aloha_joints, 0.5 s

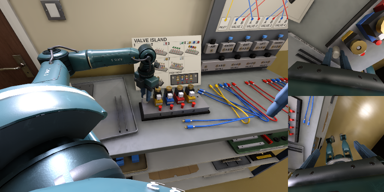R joints 126 25 -89 103 -55 98 -99, 349 -51 1206, 0 0 -100, 0 -100 0, 110. L joints 80 75 -80 109 -93 91 -149, 408 376 975, 0 0 -100, -5 -100 0, 24. Torso joints 417. Base. Head 46 40. Camera 89 61 1355, 54 55 -64, 72 -70 0
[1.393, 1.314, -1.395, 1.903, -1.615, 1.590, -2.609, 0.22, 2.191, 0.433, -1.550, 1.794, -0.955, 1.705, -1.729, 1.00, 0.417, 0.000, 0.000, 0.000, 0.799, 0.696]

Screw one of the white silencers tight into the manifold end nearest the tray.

[1.383, 1.319, -1.385, 1.909, -1.616, 1.590, -2.892, 0.15, 2.192, 0.433, -1.550, 1.796, -0.954, 1.705, -1.728, 1.00, 0.417, 0.000, 0.000, 0.000, 0.797, 0.696]
